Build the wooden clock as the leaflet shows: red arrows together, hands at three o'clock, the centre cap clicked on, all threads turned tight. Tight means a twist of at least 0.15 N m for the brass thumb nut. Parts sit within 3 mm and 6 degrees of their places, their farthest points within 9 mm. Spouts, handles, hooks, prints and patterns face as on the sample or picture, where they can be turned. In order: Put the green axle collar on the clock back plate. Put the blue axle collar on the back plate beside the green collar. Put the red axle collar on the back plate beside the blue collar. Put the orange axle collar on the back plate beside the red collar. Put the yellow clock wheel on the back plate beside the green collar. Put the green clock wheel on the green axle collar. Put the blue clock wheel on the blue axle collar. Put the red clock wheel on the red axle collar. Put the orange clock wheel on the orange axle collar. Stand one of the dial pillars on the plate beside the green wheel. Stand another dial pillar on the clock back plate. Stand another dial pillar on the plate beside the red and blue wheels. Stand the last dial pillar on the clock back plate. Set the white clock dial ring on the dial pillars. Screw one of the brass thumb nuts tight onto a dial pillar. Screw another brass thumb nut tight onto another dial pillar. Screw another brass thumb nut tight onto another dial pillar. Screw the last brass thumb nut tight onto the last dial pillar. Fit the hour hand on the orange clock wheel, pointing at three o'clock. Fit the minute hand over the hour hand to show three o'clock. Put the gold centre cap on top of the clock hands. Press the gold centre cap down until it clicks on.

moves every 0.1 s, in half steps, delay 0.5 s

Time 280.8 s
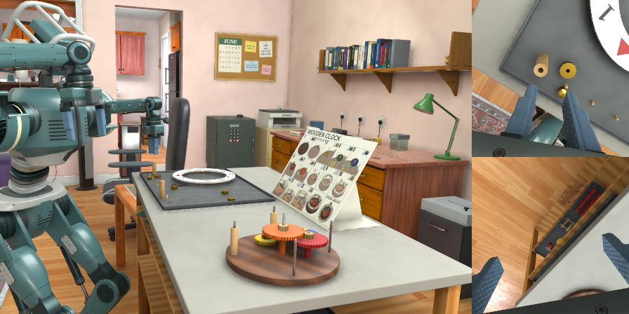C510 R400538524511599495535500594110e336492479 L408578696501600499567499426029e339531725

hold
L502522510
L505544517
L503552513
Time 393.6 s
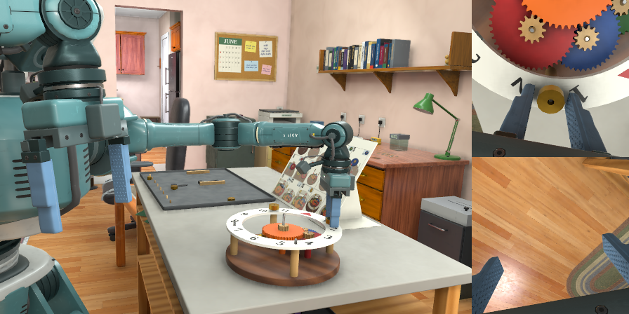C510 R459538363511599495535500594110e395493318 L560581489502600500499500600035e493533525

L450504594500456500500
L452510592500456500500
L452512592499456502500
L452514592499456502500
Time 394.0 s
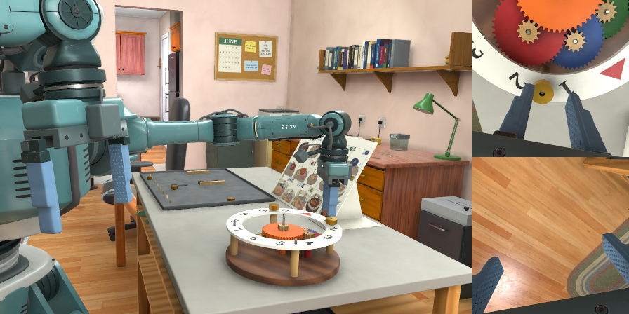C510 R459538363511599496535500594110e395493318 L557574493501600500492500600039e492530527

L453514590500458500500
L452514592502456501500
L453514590502456501500
L453514590500458500500
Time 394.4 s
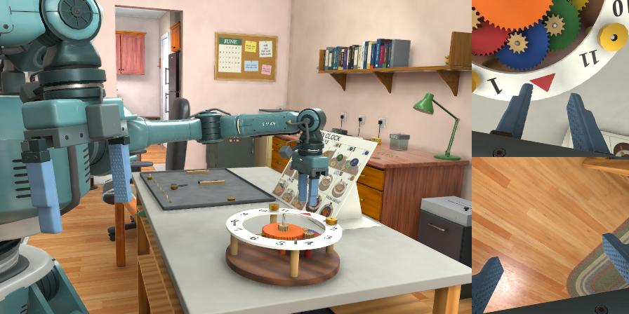C510 R459538363511599496535500594110e395493318 L546576514501600500460501592039e480531544

L450514594500456500500
L450514591500456500500
L450514591500456500500
L452514592500456500500
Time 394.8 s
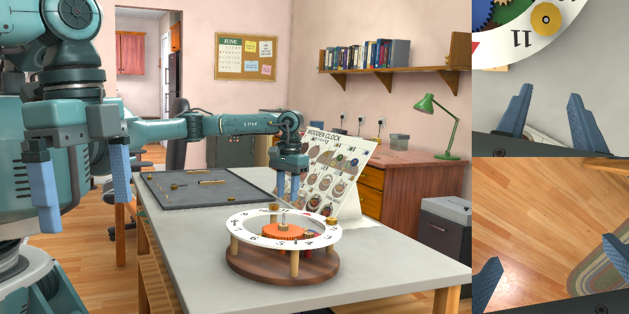C510 R459538363511599496535500594110e395493318 L536579534501600500432501573039e466532556

L452514592502458501500
L450514591502458501500e456500513
L450516591500456500500e458504510
L453514590500456500500
